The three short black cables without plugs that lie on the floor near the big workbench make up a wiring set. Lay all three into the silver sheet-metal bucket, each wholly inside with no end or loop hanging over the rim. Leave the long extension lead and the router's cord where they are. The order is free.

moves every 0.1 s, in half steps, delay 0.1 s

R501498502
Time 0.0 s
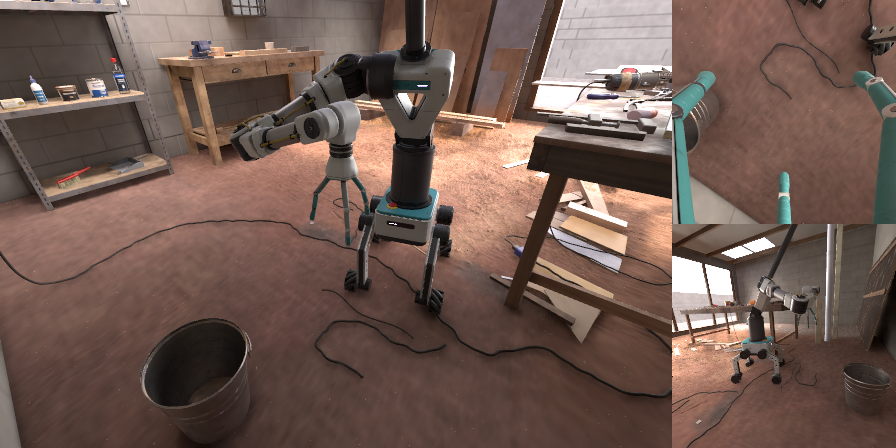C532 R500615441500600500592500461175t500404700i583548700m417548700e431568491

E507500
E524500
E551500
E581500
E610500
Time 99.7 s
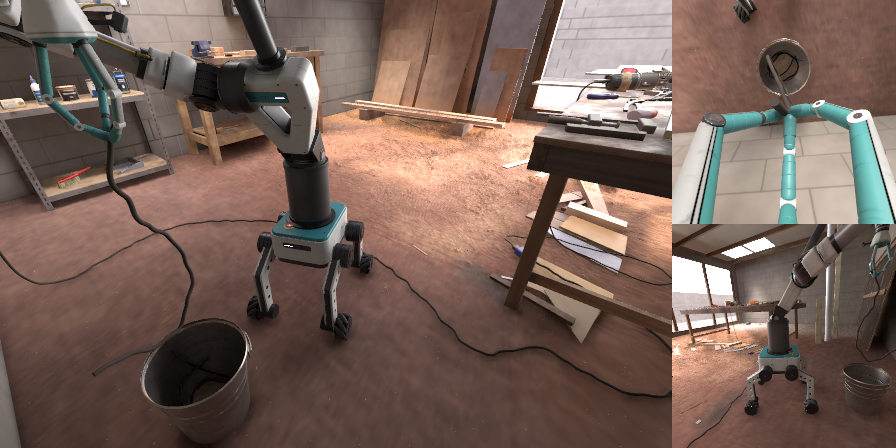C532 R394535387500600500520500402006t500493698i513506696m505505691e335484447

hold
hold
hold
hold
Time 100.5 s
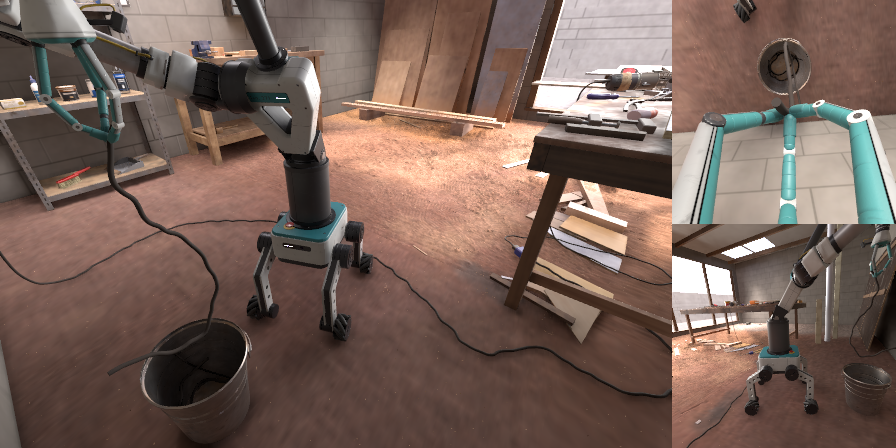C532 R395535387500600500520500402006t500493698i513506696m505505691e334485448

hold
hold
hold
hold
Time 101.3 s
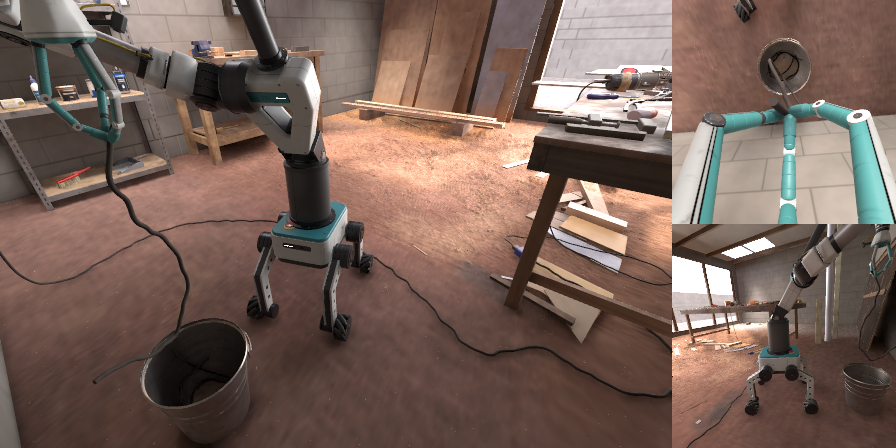C532 R395535387500600500520500402006t500493698i513506696m505505691e334485447

hold
hold
hold
hold
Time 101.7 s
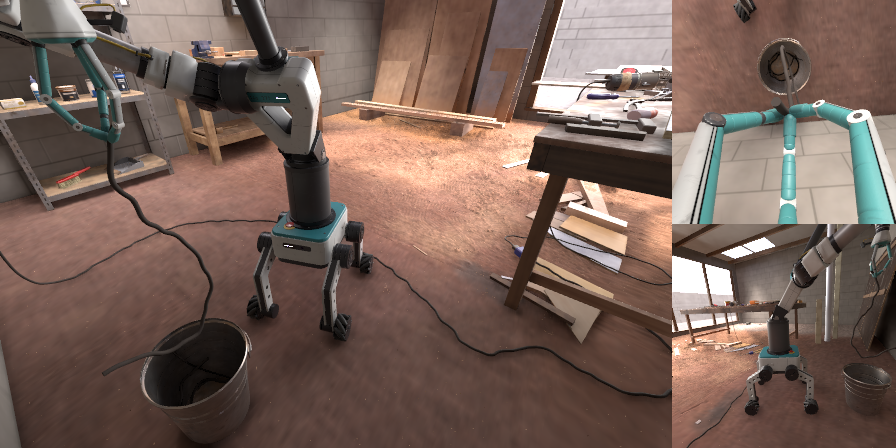C532 R395535387500600500520500402006t500493698i513506696m505505691e334485447

hold
hold
hold
hold
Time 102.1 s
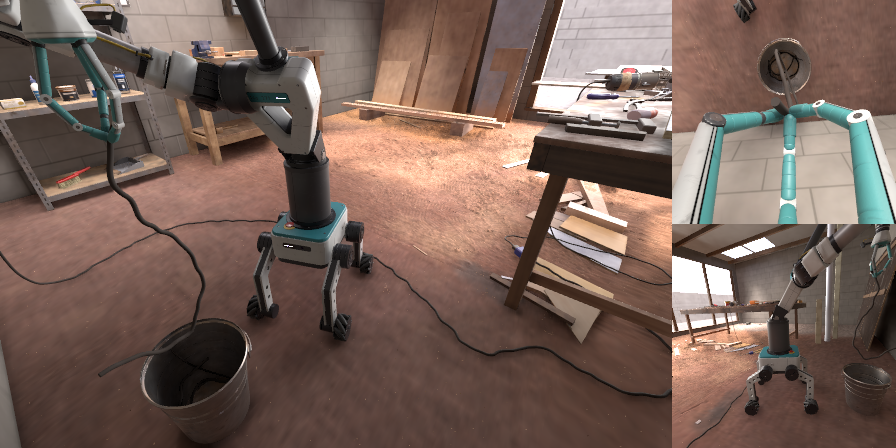C532 R395535387500600500520500402006t500493698i513506696m505505691e334485447

hold
hold
hold
hold
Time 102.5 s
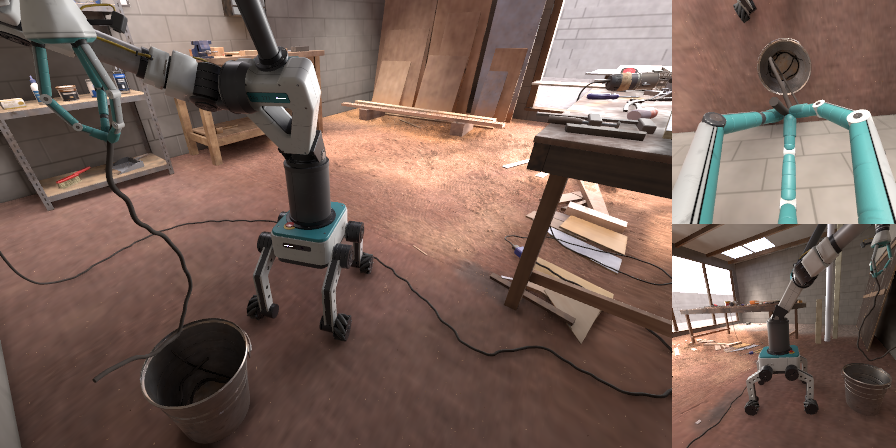C532 R395535387500600500520500402006t500493698i513506696m505505691e334485447

hold
hold
hold
hold
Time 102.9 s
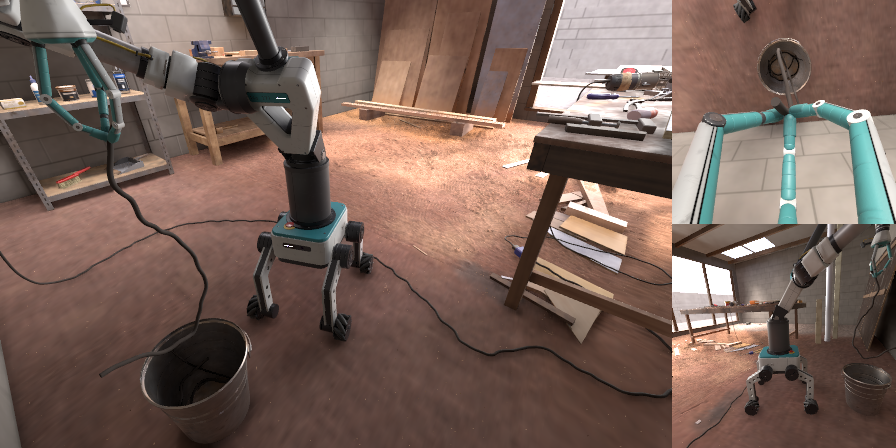C532 R395535387500600500520500402006t500493698i513506696m505505691e334485448

hold
hold
hold
hold
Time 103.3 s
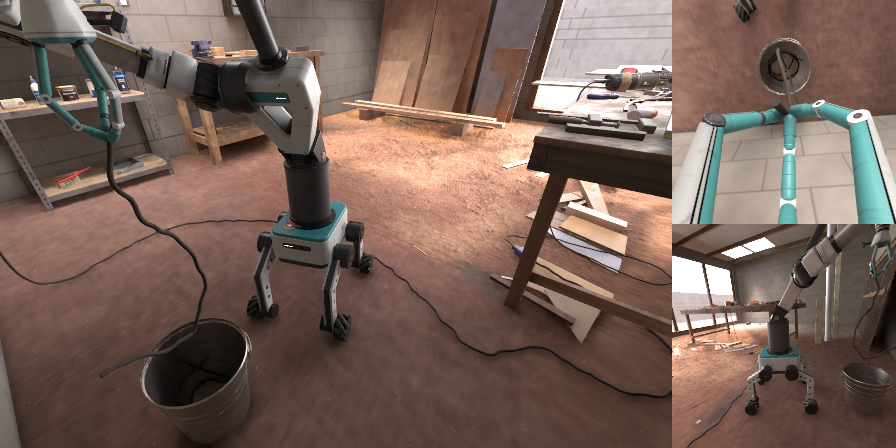C532 R395535387500600500520500402006t500493698i513506696m505505691e334485448

hold
hold
hold
hold
